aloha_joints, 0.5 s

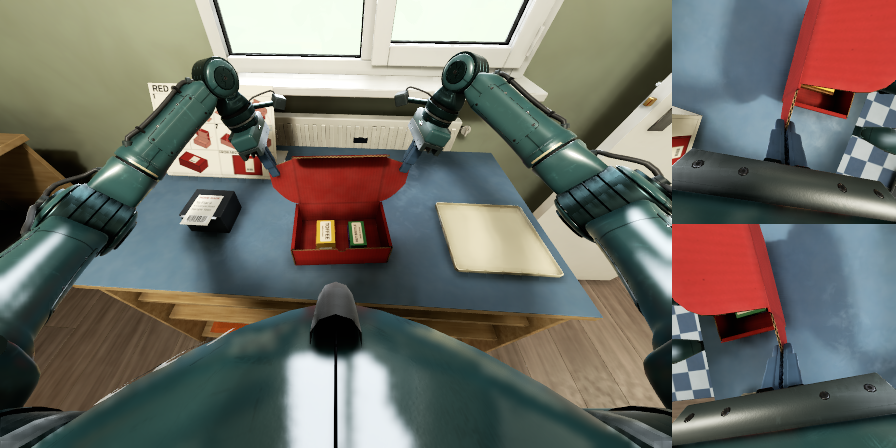R joints 74 30 -57 68 82 -97 -56, 577 -171 197, -1 31 -95, 100 0 -1, 2. L joints 68 26 -48 73 74 -102 -48, 566 152 194, 1 -30 -95, -100 -7 1, 2. Torso joints 329. Base. Head 0 50. Camera 107 0 532, 64 0 -77, 0 -100 0
[1.181, 0.460, -0.831, 1.276, 1.294, -1.773, -0.844, 0.02, 1.288, 0.516, -0.994, 1.184, 1.438, -1.701, -0.978, 0.02, 0.329, 0.000, 0.000, 0.000, -0.001, 0.871]

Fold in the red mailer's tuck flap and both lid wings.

[1.057, 0.518, -0.804, 1.655, 1.095, -1.750, 0.095, 0.00, 1.203, 0.642, -1.000, 1.603, 1.273, -1.599, 0.008, 0.00, 0.329, 0.000, 0.000, 0.000, -0.003, 0.871]
